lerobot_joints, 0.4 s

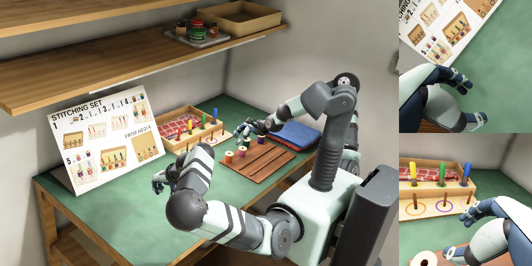R joints 160 31 14 128 31 19 39, 523 -249 99, 42 41 -81, 71 -70 1, 43, tips 12 12 104, 19 67 106, 6 67 105, -9 34 56. L joints 154 54 54 130 70 -4 -18, 437 241 130, 0 0 -100, -100 -1 0, 40, tips 12 -14 104, 20 -66 105, 6 -66 105, -8 -34 56. Torso joints 564. Base. Camera -282 959 976, 55 -66 -51, -74 -67 7
{"right_j1.pos": 160.1, "right_j2.pos": 31.0, "right_j3.pos": 14.3, "right_j4.pos": 128.1, "right_j5.pos": 30.7, "right_j6.pos": 19.1, "right_j7.pos": 39.0, "right_grip.pos": 53, "right_thumb_x.pos": 12.5, "right_thumb_y.pos": 11.6, "right_thumb_z.pos": 104.3, "right_index_x.pos": 19.5, "right_index_y.pos": 67.3, "right_index_z.pos": 105.5, "right_middle_x.pos": 5.6, "right_middle_y.pos": 67.0, "right_middle_z.pos": 105.3, "right_ring_x.pos": -8.6, "right_ring_y.pos": 33.6, "right_ring_z.pos": 55.5, "left_j1.pos": 154.1, "left_j2.pos": 54.1, "left_j3.pos": 54.4, "left_j4.pos": 130.0, "left_j5.pos": 70.3, "left_j6.pos": -3.5, "left_j7.pos": -18.0, "left_grip.pos": 49, "left_thumb_x.pos": 12.1, "left_thumb_y.pos": -13.7, "left_thumb_z.pos": 104.3, "left_index_x.pos": 20.0, "left_index_y.pos": -65.8, "left_index_z.pos": 105.0, "left_middle_x.pos": 5.5, "left_middle_y.pos": -65.8, "left_middle_z.pos": 105.1, "left_ring_x.pos": -8.2, "left_ring_y.pos": -34.2, "left_ring_z.pos": 55.8, "t1.pos": 563.6, "forward.pos": 0.0, "left.pos": 0.0, "turn_left.pos": 0.0}

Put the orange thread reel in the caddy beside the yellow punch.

{"right_j1.pos": 159.7, "right_j2.pos": 26.4, "right_j3.pos": 16.9, "right_j4.pos": 131.9, "right_j5.pos": 33.1, "right_j6.pos": 17.6, "right_j7.pos": 42.0, "right_grip.pos": 53, "right_thumb_x.pos": 12.5, "right_thumb_y.pos": 11.6, "right_thumb_z.pos": 104.3, "right_index_x.pos": 19.4, "right_index_y.pos": 67.5, "right_index_z.pos": 105.5, "right_middle_x.pos": 5.6, "right_middle_y.pos": 67.1, "right_middle_z.pos": 105.3, "right_ring_x.pos": -8.6, "right_ring_y.pos": 33.6, "right_ring_z.pos": 55.6, "left_j1.pos": 154.1, "left_j2.pos": 54.1, "left_j3.pos": 54.5, "left_j4.pos": 130.0, "left_j5.pos": 70.3, "left_j6.pos": -3.5, "left_j7.pos": -18.0, "left_grip.pos": 49, "left_thumb_x.pos": 12.2, "left_thumb_y.pos": -13.4, "left_thumb_z.pos": 104.3, "left_index_x.pos": 19.9, "left_index_y.pos": -65.8, "left_index_z.pos": 105.0, "left_middle_x.pos": 5.5, "left_middle_y.pos": -65.8, "left_middle_z.pos": 105.0, "left_ring_x.pos": -8.2, "left_ring_y.pos": -34.2, "left_ring_z.pos": 55.9, "t1.pos": 563.6, "forward.pos": 0.2, "left.pos": -0.1, "turn_left.pos": 0.0}
